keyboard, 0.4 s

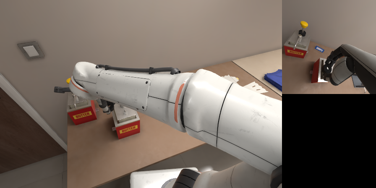R -145 502 399, 0 100 -3, 7 3 100, 35, tips 20 34 176, 34 91 178, 9 91 178, -15 61 79, -31 60 72. Base. Head -4 47. Camera 1565, 0 73 68, 100 0 0

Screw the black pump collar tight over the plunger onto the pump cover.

> d37 r35 w48 q2 x15
